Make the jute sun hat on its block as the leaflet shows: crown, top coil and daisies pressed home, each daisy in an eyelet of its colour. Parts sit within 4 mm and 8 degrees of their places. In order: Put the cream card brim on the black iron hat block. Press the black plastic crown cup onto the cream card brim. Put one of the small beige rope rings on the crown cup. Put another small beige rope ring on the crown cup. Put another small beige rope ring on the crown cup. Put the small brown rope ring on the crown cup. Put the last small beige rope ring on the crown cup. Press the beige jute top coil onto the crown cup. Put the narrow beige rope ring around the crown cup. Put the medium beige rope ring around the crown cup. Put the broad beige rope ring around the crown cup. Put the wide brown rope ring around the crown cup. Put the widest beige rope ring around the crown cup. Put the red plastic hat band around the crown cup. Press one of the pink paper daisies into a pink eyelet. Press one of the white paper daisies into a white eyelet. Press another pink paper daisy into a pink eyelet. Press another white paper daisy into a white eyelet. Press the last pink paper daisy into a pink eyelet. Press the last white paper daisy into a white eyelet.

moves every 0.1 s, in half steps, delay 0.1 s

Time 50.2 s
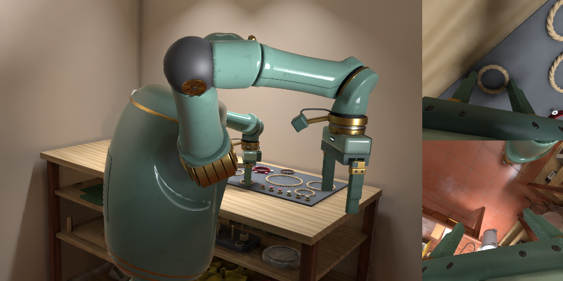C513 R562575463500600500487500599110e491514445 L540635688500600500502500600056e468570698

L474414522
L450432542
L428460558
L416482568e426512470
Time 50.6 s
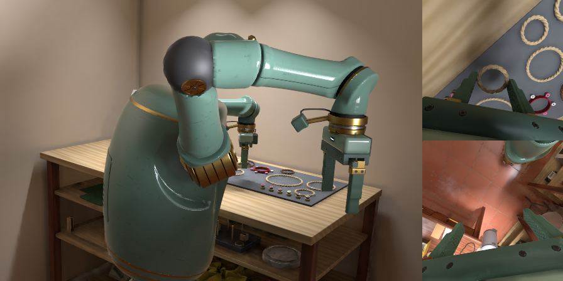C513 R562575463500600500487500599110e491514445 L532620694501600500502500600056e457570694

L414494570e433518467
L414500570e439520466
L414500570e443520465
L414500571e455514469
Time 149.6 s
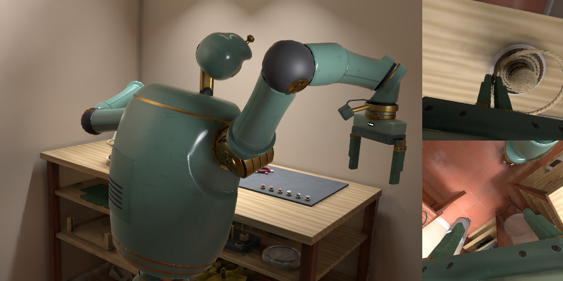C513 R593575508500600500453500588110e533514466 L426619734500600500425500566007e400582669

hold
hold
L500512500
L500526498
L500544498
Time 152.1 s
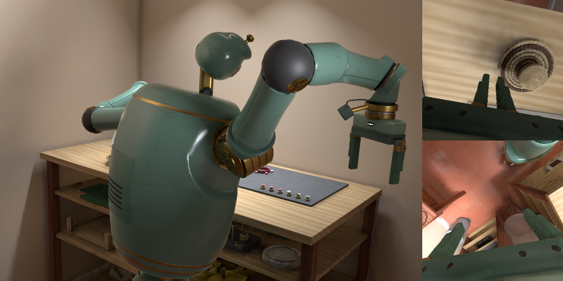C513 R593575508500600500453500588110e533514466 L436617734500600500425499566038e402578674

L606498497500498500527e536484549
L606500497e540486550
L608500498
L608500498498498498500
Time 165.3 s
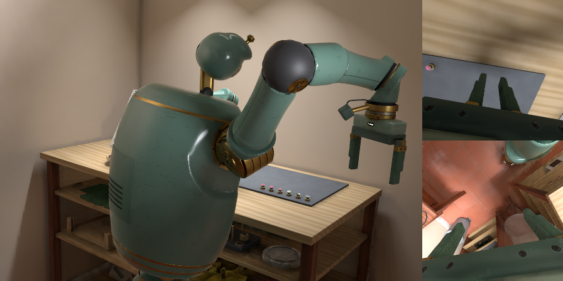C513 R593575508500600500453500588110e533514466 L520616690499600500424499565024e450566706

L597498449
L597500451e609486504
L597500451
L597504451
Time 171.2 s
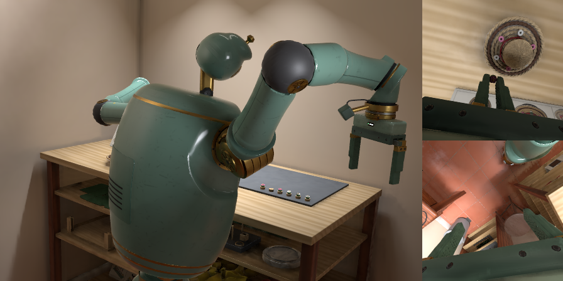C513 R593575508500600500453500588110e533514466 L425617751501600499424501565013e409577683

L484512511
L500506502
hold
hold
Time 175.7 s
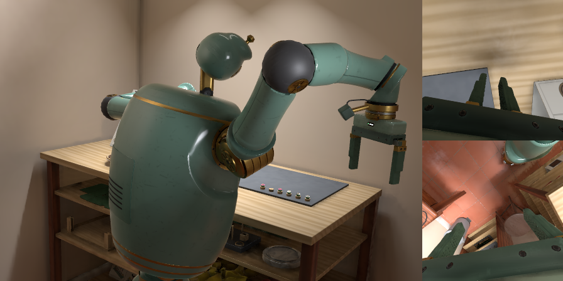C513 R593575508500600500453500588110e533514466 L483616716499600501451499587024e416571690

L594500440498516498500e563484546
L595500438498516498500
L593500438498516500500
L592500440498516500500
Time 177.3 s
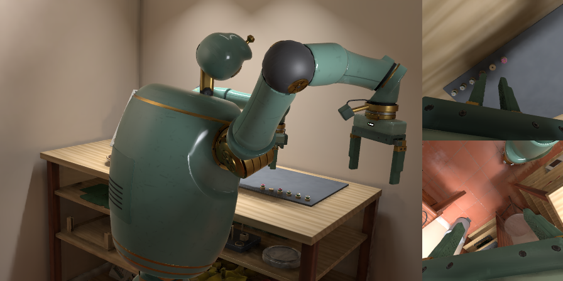C513 R593575508500600500453500588110e533514466 L564617665499600500496500600024e500561700

L572538454498514498500
L551552467
L528538483
hold
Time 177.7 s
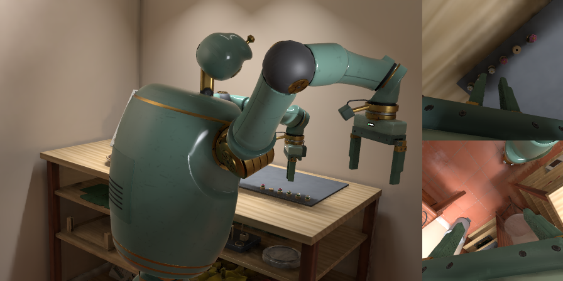C513 R593575508500600500453500588110e533514466 L575625658499600500502500600024e512566693

hold
hold
L498524500
L498546500
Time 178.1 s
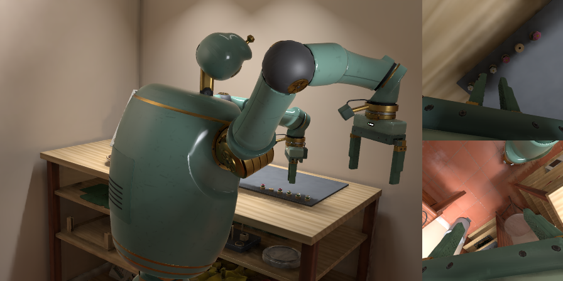C513 R593575508500600500453500588110e533514466 L575629657500600500502500600024e512568693

L498548500
L500536500
L498520500
hold
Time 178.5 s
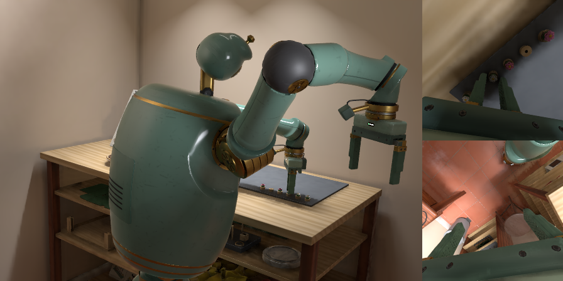C513 R593575508500600500453500588110e533514466 L575636657500600500502500600024e512572693

hold
L500498500502500500476
hold
L500498498500500500500
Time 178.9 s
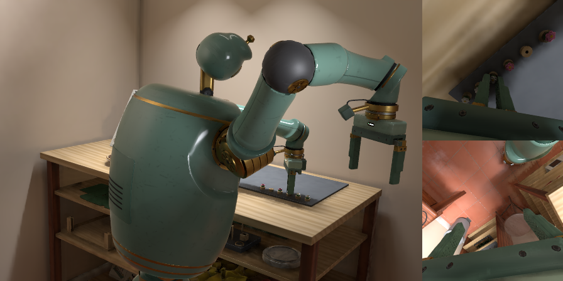C513 R593575508500600500453500588110e533514466 L575636658500600501502499600012e512572692

hold
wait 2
L498478500
L496454501
L486426510
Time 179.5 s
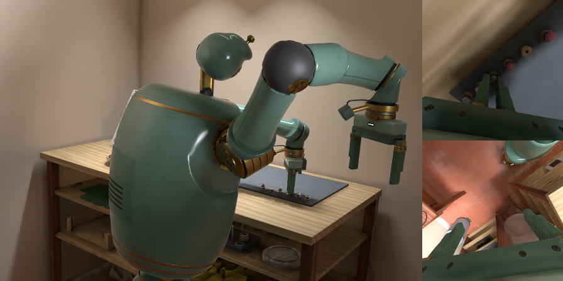C513 R593575508500600500453500588110e533514466 L575632657500600500502500600012e512569693

L468412519
L441430534500502502500
L418458548
L405482554500502502500
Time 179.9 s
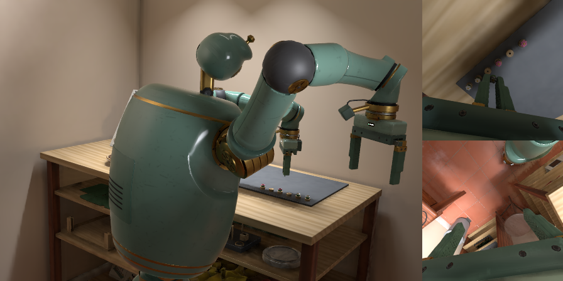C513 R593575508500600500453500588110e533514466 L566617663501600500503500600012e500561700

L400494555500504502500
L400498557500504502500
L400498557
L400500557500502502500
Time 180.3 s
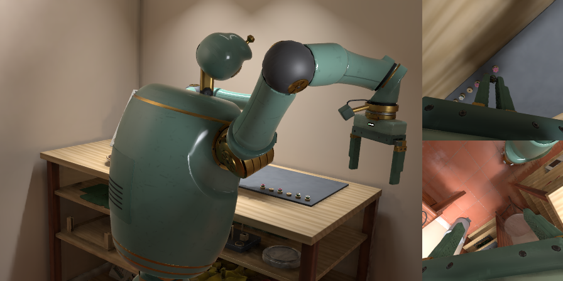C513 R593575508500600500453500588110e533514466 L545616675501600500505500600012e476562707

L400500557500504502500
L400500557
L400500555502504502500
L398500554
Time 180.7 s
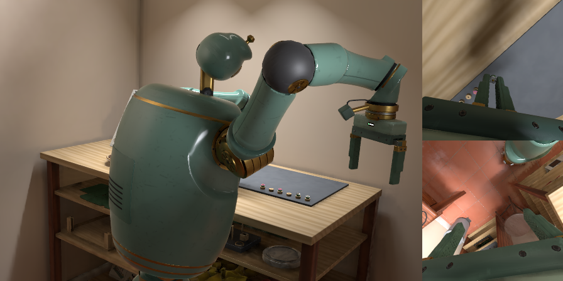C513 R593575508500600500453500588110e533514466 L524616687501600500507500600012e451565707

L400500557500502502500
L400500557500502502500
L400500557502504502500
L400500557
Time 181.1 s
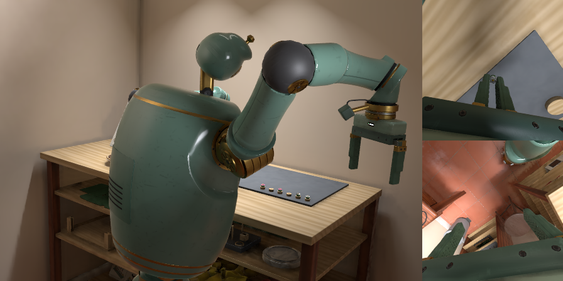C513 R593575508500600500453500588110e533514466 L503616699501600500510500600012e428568698

L400500557500502500500
L398500556500502500500e429522444
L398500556502504502500
L400500557
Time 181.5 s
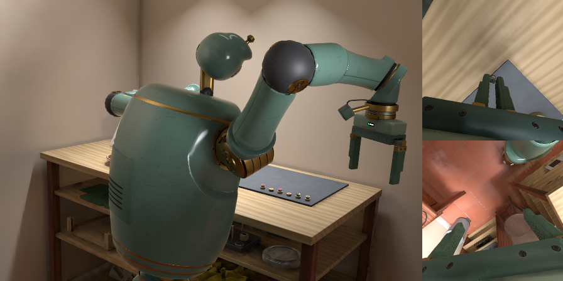C513 R593575508500600500453500588110e533514466 L481616711501600500512500599012e411571686

L400500557502502502500
L400500557500502502500e468520462
L400500559500504502500e476526467
L400500559e481522472
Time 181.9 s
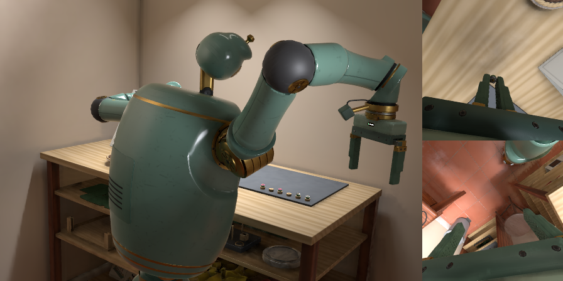C513 R593575508500600500453500588110e533514466 L460616723501600499514501599012e404575677

L400500557502502500500e488518479
L400500557502502500500e492516486
L400500557502504502500e499512496
L403508553e505514505
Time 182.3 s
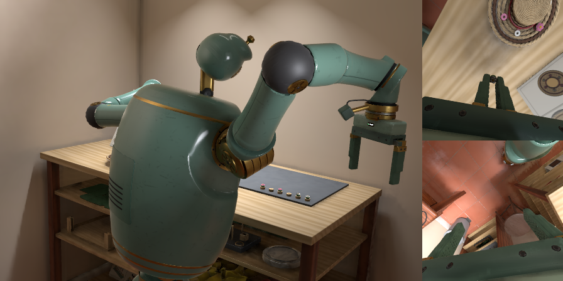C513 R593574508500600500453500588110e533514466 L439616735501600499516500599012e403578675

L414516547502502502500e509520508
L448516529e509520506
L479512512
hold
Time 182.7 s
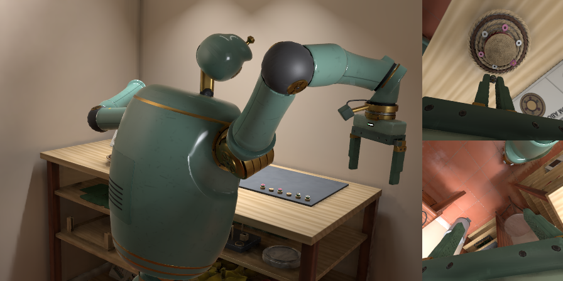C513 R593575508500600500453500588110e533515467 L425619743501600500518500598012e404582676

hold
hold
hold
L500520500
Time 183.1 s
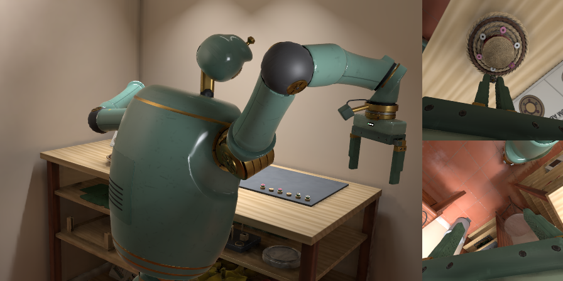C513 R593575508500600500453500588110e533515467 L425619743500600500518500598012e404582676

L500538500
L500540500
L498534500
L498526500
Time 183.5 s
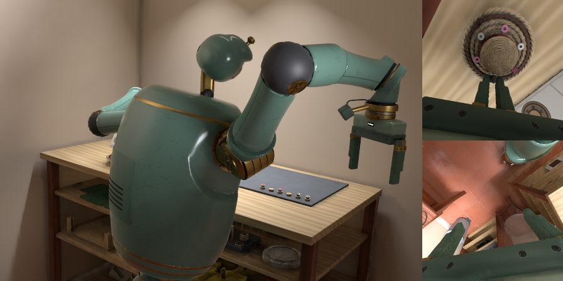C513 R593575508500600500453500588110e533515467 L424628743500600500518500598012e405586675

L500518500e505518497
L500512500
L500510500
L500508498
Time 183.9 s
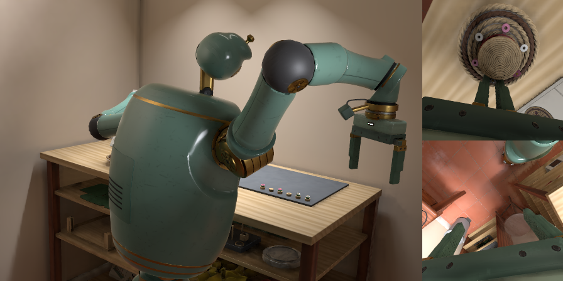C513 R593575508500600500453500588110e533514466 L425630743500600500518500598012e405588675

hold
L498498500
L498492500
hold
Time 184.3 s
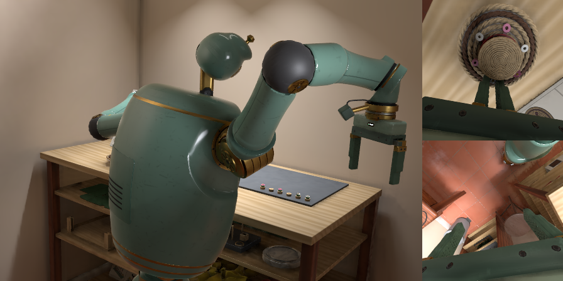C513 R593575508500600500453500588110e533514466 L424630743500600500518500598012e405588675

hold
L500498498
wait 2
L500502500
L500506500500500500515
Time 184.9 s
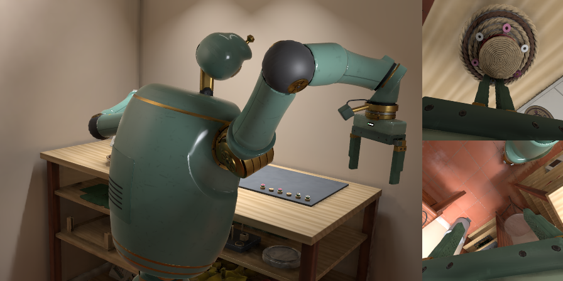C513 R593575508500600500453500588110e533514466 L425630743500600500518500598012e405588675

L500506500500500500509
hold
hold
L500496500
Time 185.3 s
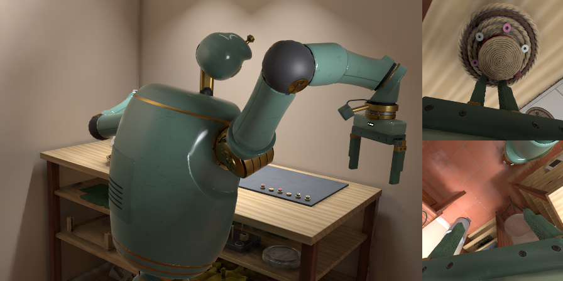C513 R593575508500600500453500588110e533514466 L425631743500600500518500598021e405588675

L500490500
L502480498
L502460498
L507444497e497474506
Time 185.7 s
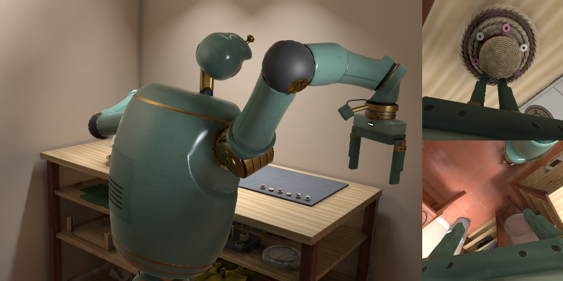C513 R593575508500600500453500588110e533514466 L425627743500600500518500598021e404585675

L536446480e493470503
L568456462500500500503e490470498
L586474451e494474497
L596490444e498480502
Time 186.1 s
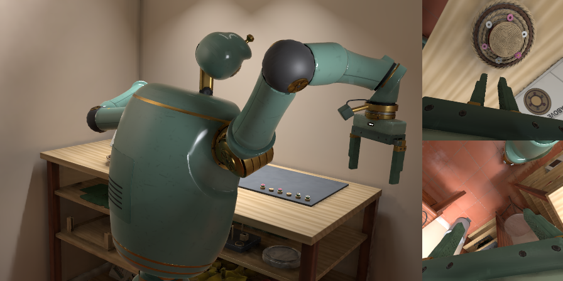C513 R593575508500600500453500588110e533514466 L435617738500600501518499598024e403579675

L598498443e501482506
L600500443e509484516
L600500443e518484526
L600502441e523484531
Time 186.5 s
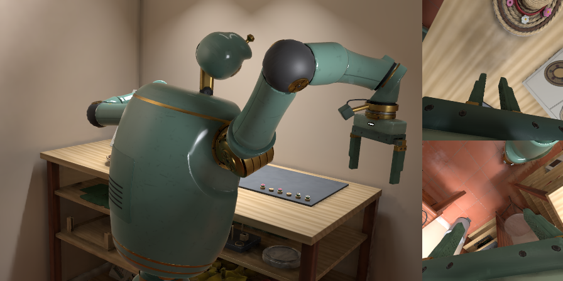C513 R593575508500600500453500588110e533514466 L456616726500600501518499598024e405576678

L600500443e530478538
L600500443e537480543
L600500443e548480550
L600502441e559484554
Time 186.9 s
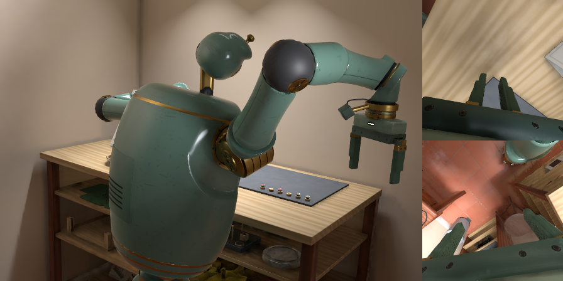C513 R593575508500600500453500588110e533514466 L477616714500600501518499598024e413571687

L600500443e571486556
L600500443
L600500443
L600500443
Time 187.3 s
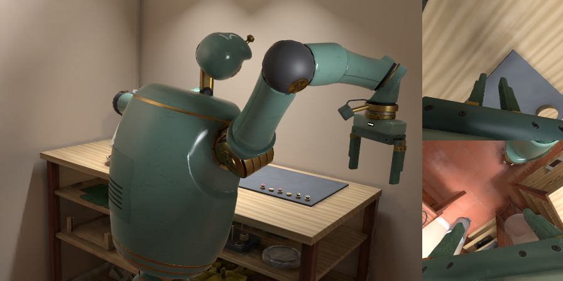C513 R593575508500600500453500588110e533514466 L499616702499600501518499598024e430567699

L600500443
L600498443
L600498443
L600500443
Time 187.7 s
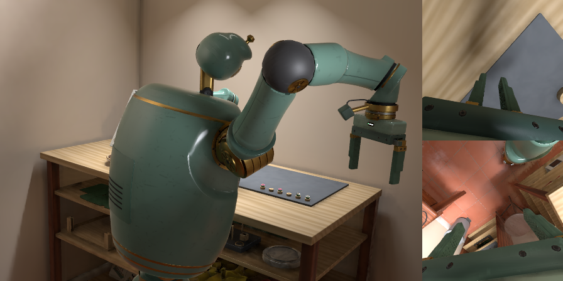C513 R593575508500600500453500588110e533514466 L520616690499600501518500598024e454565707

L600500443
L600500443e619482496
L602500444
L602500444
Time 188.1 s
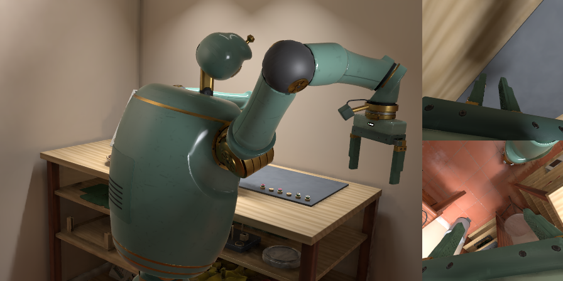C513 R593575508500600500453500588110e533514466 L542616677499600500518500598024e479561707

L600508443
L595518446
L577538457
L554552469
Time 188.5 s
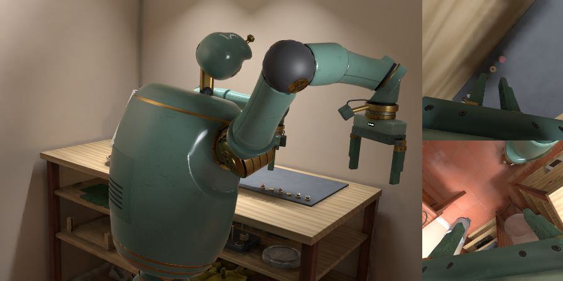C513 R593575508500600500453500588110e533514466 L563619666499600500518500598024e501563699

L530538483
hold
hold
hold
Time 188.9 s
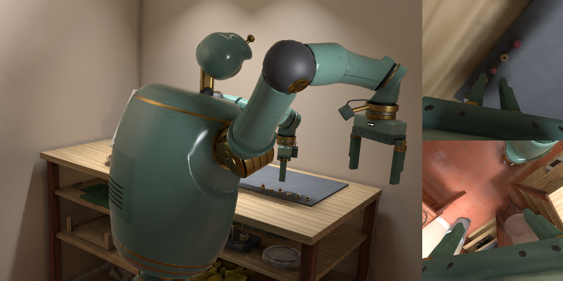C513 R593575508500600500453500588110e533514466 L568626663500600500518500598024e505566698

hold
hold
L500524500
L500546502
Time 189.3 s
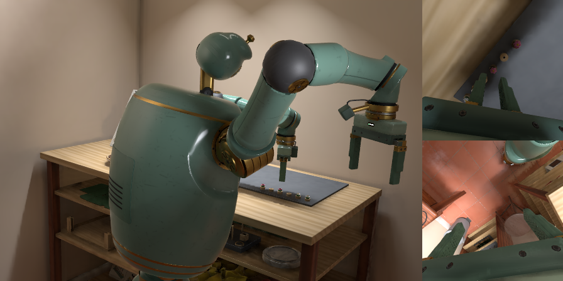C513 R593575508500600500453500588110e533514466 L568629663500600500518500598024e505567698

L500548502
L500536500
L498518498
hold
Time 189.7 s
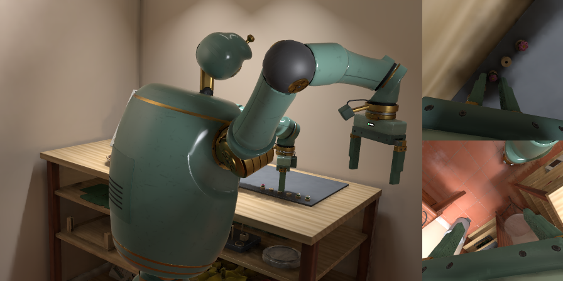C513 R593575508500600500453500588110e533514466 L568636663500600500518500598024e505572697

hold
L500500500500500500476
hold
hold
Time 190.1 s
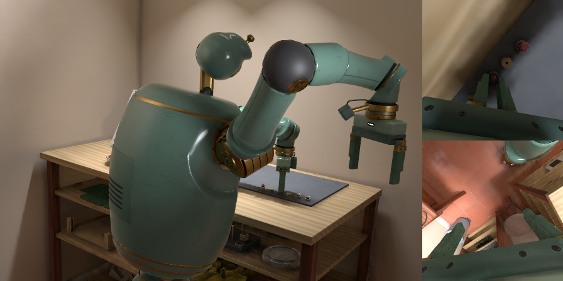C513 R593575508500600500453500588110e533514466 L568636663500600500518500598013e505572697

hold
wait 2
L500478500
L498454502
L486426508
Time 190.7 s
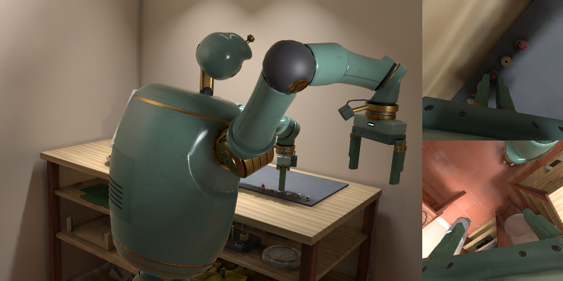C513 R593575508500600500453500588110e533514466 L568631663500600500518500598013e505569698

L469414515500502502500
L442430526500510502500
L418456538500518502500
L404480545498522502500
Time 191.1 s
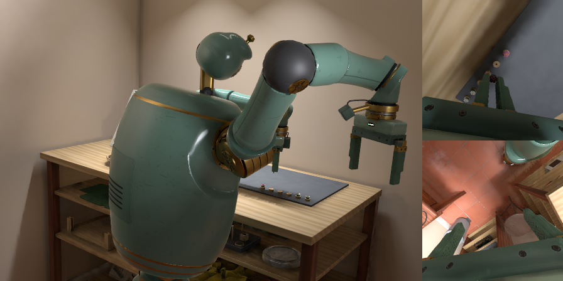C513 R593575508500600500453500588110e533514466 L557617668501600500525499597013e493561703

L402492547500522502500
L400500547500520502500
L400500547500520502500
L400500547500520502500
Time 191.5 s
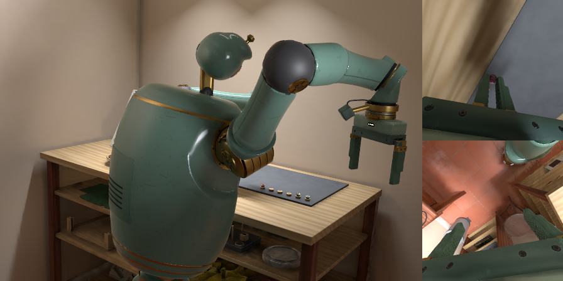C513 R593575508500600500453500588110e533514466 L536616678501600500540500592013e469563708

L400500547500520502500
L400500547500520502500
L400500547500520500500
L400500547502520500500
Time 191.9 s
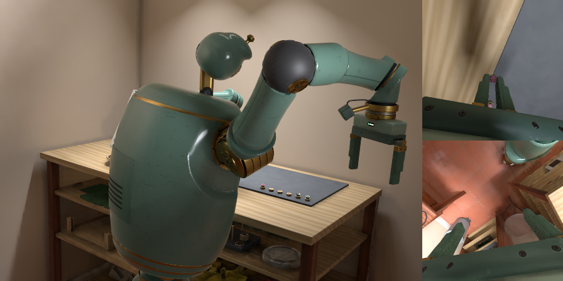C513 R593575508500600500453500588110e533514466 L514616689501600499553500585013e443566705

L398500546502520502500
L400500547500520502500
L400500549500520502500e405518444
L400500549502520502500
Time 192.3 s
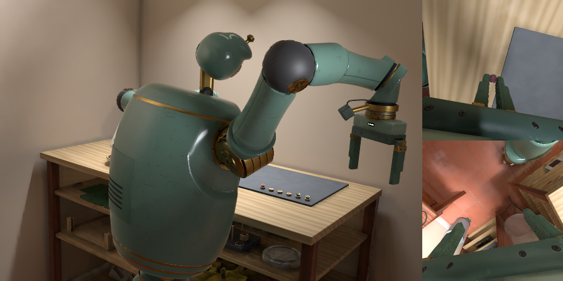C513 R593575508500600500453500588110e533514466 L493616699501600500565500576013e421568694

L400500547502520500500
L400498547500520500500
L400498549500518502500e444522439
L400500549502518502500e456526443
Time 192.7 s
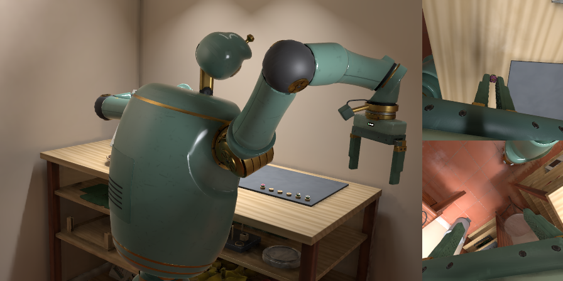C513 R593575508500600500453500588110e533514466 L472616709501600499575500566013e406573680

L400502549502520502500e465526449
L398500548502520502500e472528454
L398498548500520502500e480526464
L400500547500520502500
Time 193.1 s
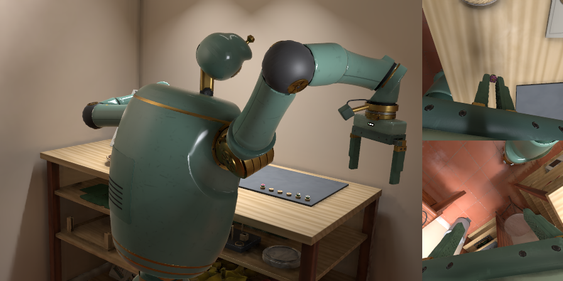C513 R593575508500600500453500588110e533514466 L450616719501600499584500554013e400579670

L400500549502520502500
L400500549502520500500
L400500547502520500500e498510491
L404506545502518502500e498498498
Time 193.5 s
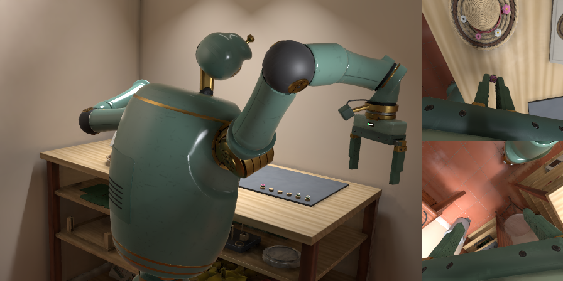C513 R593575508500600500453500588110e533514466 L429616729501600499591499541013e398582667

L413514541502516502500
L445516524502510502500
L480514509
hold
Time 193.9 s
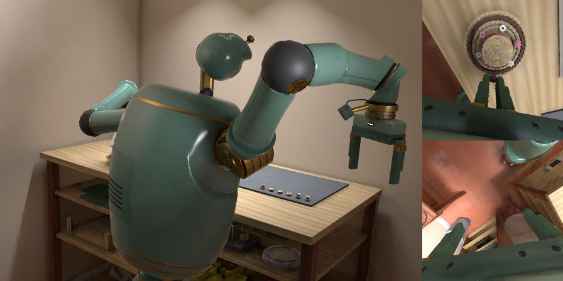C513 R593575508500600500453500588110e533514466 L417619734500600500594500534013e399584667

hold
L498500500
hold
L500502500
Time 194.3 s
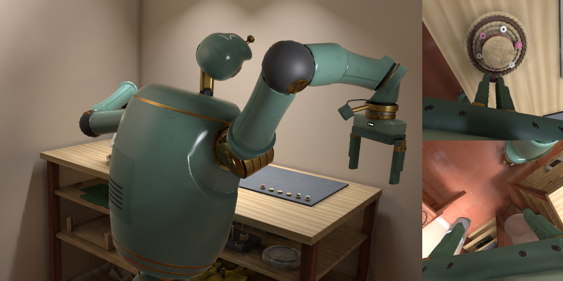C513 R593575508500600500453500588110e533514466 L417620734500600500594500534013e399584667

L500518500
L498536500
L498540500
L500536500e509534496
